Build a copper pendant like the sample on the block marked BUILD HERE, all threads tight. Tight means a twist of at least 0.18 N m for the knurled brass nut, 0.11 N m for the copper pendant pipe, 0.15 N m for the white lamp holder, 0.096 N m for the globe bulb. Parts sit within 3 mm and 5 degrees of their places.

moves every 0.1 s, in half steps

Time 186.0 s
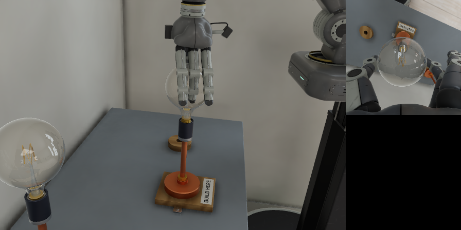C526 R512576448500600500500500400116t500427676i530613667m500566678r470612667e578465509

R500500500500602500500i500492505r500492505
R500500500500602500500i500492505r500493504
R500500500500602502500i500492505m500485501r500492504
R500500500500602502500
R500500500498602500500r500494503
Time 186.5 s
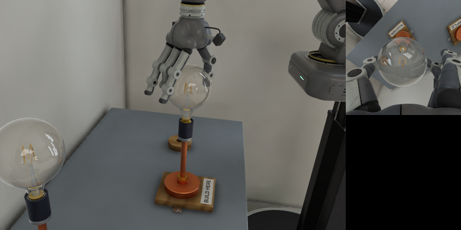C526 R512576448500600501416500445116t500427676i530601674m500566678r470600674e581463503

R500500500498602500500r500494503
R502498500500602500500
R502498500500602500500
R502498500500600500500e509496489
R502498500500602500500
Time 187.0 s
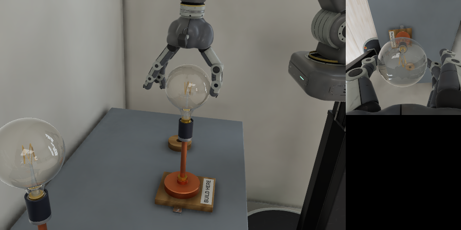C526 R512577448500600501408500540115t500428676i530600675m500566678r470595676e584462498

R502498498498602500500
R502498498498602500500
R502498498500602500500
R502498498500602500500
R502498498498602500500
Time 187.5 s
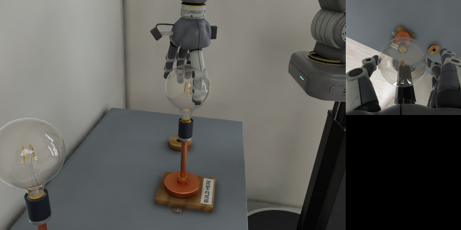C526 R512577448500600501484499599115t500428676i530600675m500566678r470595677e587461493

R502498498498602500500
R500498498498602500500
R500498498498602500500
R502498498498602500500
R500498500500586502500t500504501m500491501e507498493
